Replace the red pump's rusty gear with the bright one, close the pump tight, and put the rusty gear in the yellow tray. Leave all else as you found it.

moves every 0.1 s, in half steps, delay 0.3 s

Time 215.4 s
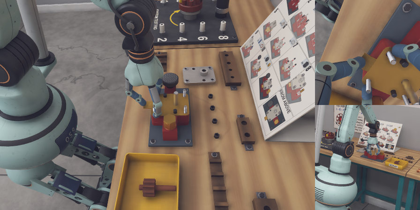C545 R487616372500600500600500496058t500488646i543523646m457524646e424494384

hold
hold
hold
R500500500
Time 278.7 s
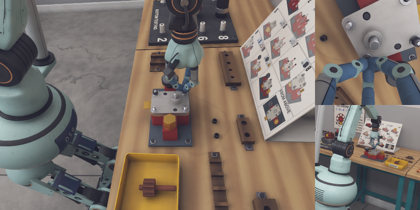C545 R512609379501600500463500593000t500494646i508503646m496504645e438500384

R500522500501620504500
R500522500501622504500
R500522500501622502500m512490492
R499522498501622502500
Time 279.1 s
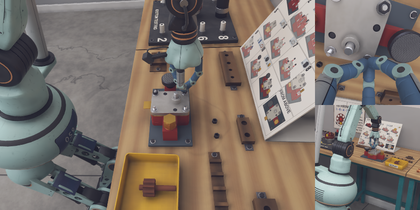C545 R512610379501600500551499586000t500494646i508503646m496505645e439500384

R499522498501622502500
R500522500503622503500
R499522498503622503500
R499522498500622503500
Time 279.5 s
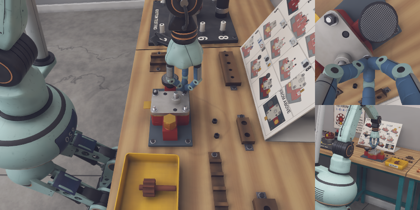C545 R512610379501600500599499514000t500495646i508503646m496505645e439500384

R499522498500620503500
R499522498503622503500
R499522498503620503500
R499522498500620503500
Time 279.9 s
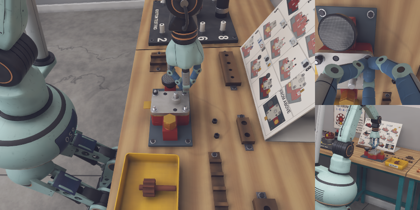C545 R513610379501600500572499431000t500495646i508503646m497505645e439500384

R497522500500622503500
R497522500503622503500
R497522500503622503500
R497522500501620502500
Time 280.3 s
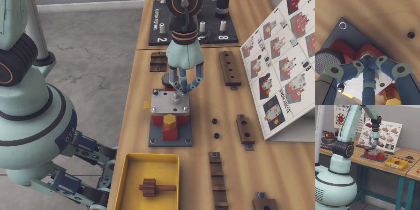C545 R513610379501600500492500400000t500494646i508503646m497505645e439500384

R497522500501620502500
R497518500503614503500
R498502501501572504500
R498486501500528503500m512491493
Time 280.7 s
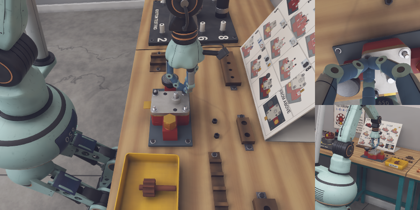C545 R513610379502600500417502445000t500494646i508503646m497505645e438500384

R498484501
Rt500511495i487493492m511492493
Rt500512494i485492491m513491492
R502500499m513491491
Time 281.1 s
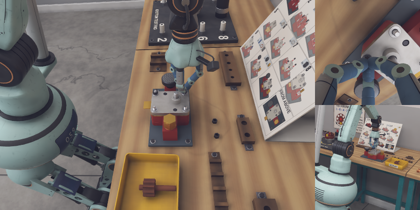C545 R512608379501600500401501485000t500494647i507503647m496504646e437499384

Rt500512493
hold
R500500500500472500500
R500500500500426500500t500509495i488494493m509493494
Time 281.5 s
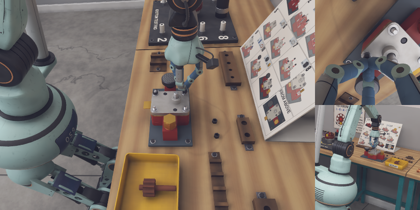C545 R512607379501600500401500485000t500494647i507503647m496504646e437499384

R500500500500394500500t500503498i495498497m503497498
R500500500500382500500
R500500500499380498500i496498497m503497498
R500502500499382498500
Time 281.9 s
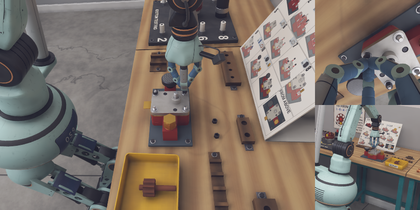C545 R512607379500600500419500441000t500494647i507503647m495504646e438499384

R500500500500384500500
R500500500500380500500m503497498
R500500500499382498500
R500500500499382498500
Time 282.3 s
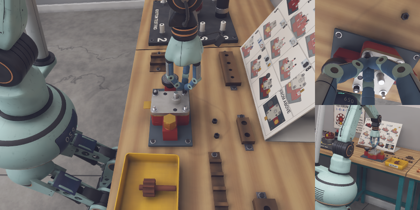C545 R512607379500600500496500400000t500493647i508504647m495505646e438499384

R500500500500380500500
R500500500500382500500
R500500500499382498500i495497498m503498498
R500500500499382498500
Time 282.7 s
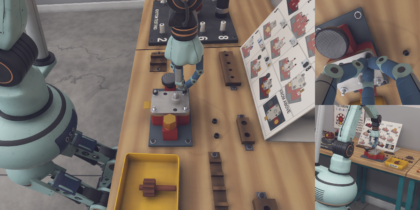C545 R512607379500600500576500435000t500493647i508504647m495505646e438499384

R500500500500380500500
R500502500500382500500
R500502500499382498500i495497497
R500500500499380498500
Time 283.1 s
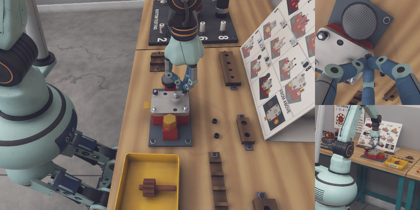C545 R512607379500600500598500519000t500493647i508504647m495505646e437499384

R500498500499384498500
R500500500499384498500
R500500500497382500500
R500500500497380500500
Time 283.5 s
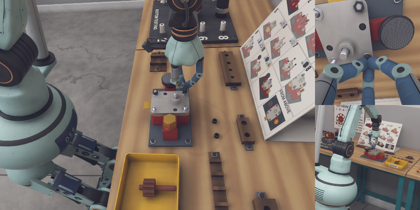C545 R512607379501600501546499589000t500493647i508504647m495505646e437499384

R500500500500382500500
R500500500500384500500
R500504500499384498500
R500512500499382498500
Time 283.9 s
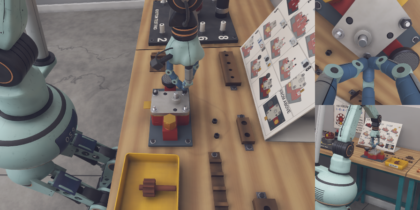C545 R512607379500600500459500591000t500493647i508504647m495505646e438499384

R500518500500436500500
R500524500500530500500
R500524500500596500500t500504498i493496496m505496497
R497524500501616502500t500508496i488493493m510492494
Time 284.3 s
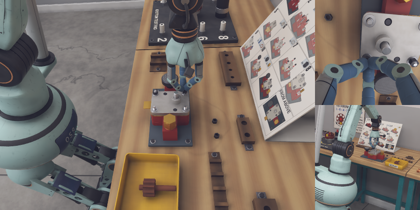C545 R512609379500600500409500541000t500494646i508504647m495505646e439500384

R497524500503620503500t500510495i485491491m512490492
R498524501503622503500
R498524501503620503500t500510495
R498524501503620503500m512490492
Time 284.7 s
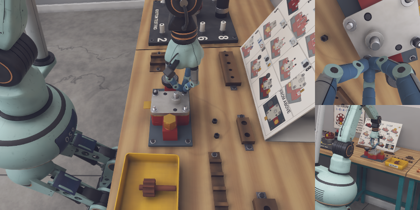C545 R512610379502600500475500597000t500495645i508504647m496506645e438500384

R500524500503622503500t500511495i484491490
R500524500503622503500
R500524500503620503500
R500524500503620503500m512489492
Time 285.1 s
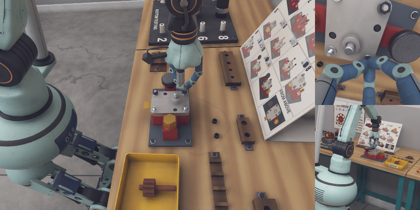C545 R512610379501600500551500586000t500496645i508504647m496506645e439500384

R500524500501622502500t500510495
R500524500501620502500
R500524500501622502500
R502524499501622502500
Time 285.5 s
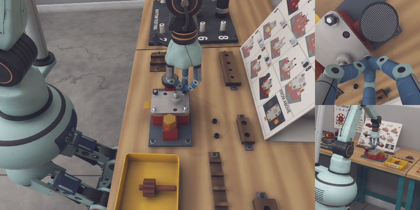C545 R512610379501600500599499515000t500496645i508504647m496506645e439500384

R502524499501622502500
R500524497501622502500
R499524498501622502500
R499524498501618502500
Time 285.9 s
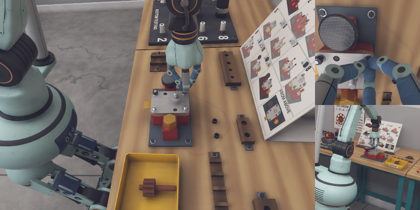C545 R512610379501600500573499432000t500496645i508504647m497506645e439500384

R499524498501620502500
R499524498503622503500
R499524498501622504500
R499524498500620503500
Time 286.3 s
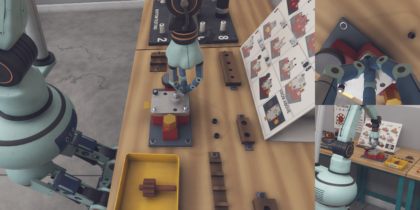C545 R513610379501600500492500400000t500496645i508504647m497506645e439500384

R499524498500620503500
R497524500503618503500
R497514500503596503500
R497496500500548503500
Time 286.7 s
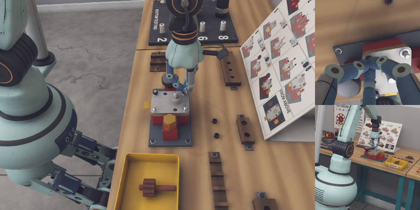C545 R513610379501600500417501444000t500496645i508504647m497506645e439500384

R497486500
Rt500510495i487493492m510491493
R500496500500502500500t500511494i486492491m512490492
Ri485492491
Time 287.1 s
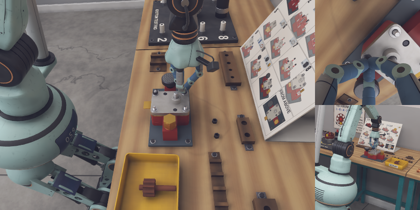C545 R512608379500600500401500484000t500495646i507503647m496505646e438500384

Rm513490491
R500500500500474500500
R500500500500426500500
R500500500499394498500
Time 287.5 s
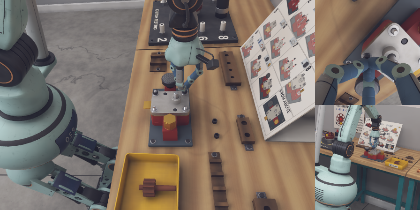C545 R512608379500600500401501485000t500495647i507503647m496505646e438500384

R500500500499384498500t500505497i492497496m505495497
R500500500500384500500t500503498i495498497m502497498
R500500500500382500500t500503498i495499497
R499500498499382498500
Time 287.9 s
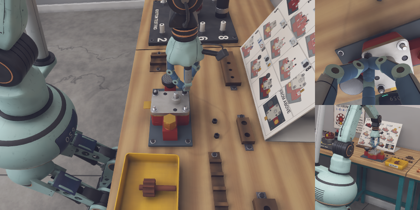C545 R512608379501600500435501424000t500494647i508503647m496505646e438499384

R500500500499382498500
R500500500499382498500
R500500500499382498500
R500500500500382500500
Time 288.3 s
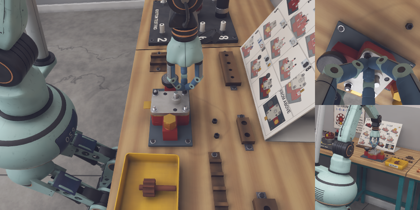C545 R512608379501600500518500402000t500494646i508504647m495505646e438499384

R500500500498382501500
R500502500499384498500
R500500500499382498500t500503498
R500500500499382498500
